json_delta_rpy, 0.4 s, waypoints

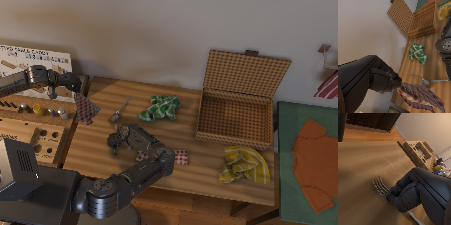R 408 -87 19, 0 1 -100, -27 96 1, 0, tips 10 35 100, 18 39 104, 3 40 104, -10 41 101, -23 44 92. L 515 50 381, 1 0 -100, -71 71 0, 0, tips 12 -37 105, 18 -44 106, 3 -43 106, -10 -38 102, -23 -40 92. Base. Camera -51 -435 1420, 45 6 -89, 15 -99 1

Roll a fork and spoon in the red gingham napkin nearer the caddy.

{"right": {"position": {"x": -0.1, "y": 0.1, "z": -1.7}, "rotation": {"roll": -0.1, "pitch": 0.2, "yaw": 0.1}, "thumb": {"thumb_x": -0.9, "thumb_y": 0.7, "thumb_z": -0.6}, "index": {"index_x": 0.5, "index_y": 0.3, "index_z": -0.1}, "middle": {"middle_x": -0.5, "middle_y": 1.2, "middle_z": 1.5}, "ring": {"ring_x": -0.3, "ring_y": 0.8, "ring_z": 0.6}, "little": {"little_x": 0.1, "little_y": 0.1, "little_z": 0.0}}, "left": {"position": {"x": 0.5, "y": 0.0, "z": 0.5}, "rotation": {"roll": 0.0, "pitch": 0.0, "yaw": -0.1}, "thumb": {"thumb_x": 5.7, "thumb_y": -35.1, "thumb_z": -21.3}, "index": {"index_x": -2.9, "index_y": 22.7, "index_z": -11.2}, "middle": {"middle_x": 1.0, "middle_y": 11.6, "middle_z": -6.3}, "ring": {"ring_x": 0.0, "ring_y": -0.7, "ring_z": 0.0}, "little": {"little_x": -0.3, "little_y": -0.2, "little_z": 0.0}}, "base": {"forward": -0.1, "left": -0.1, "turn_left": 0.0}}
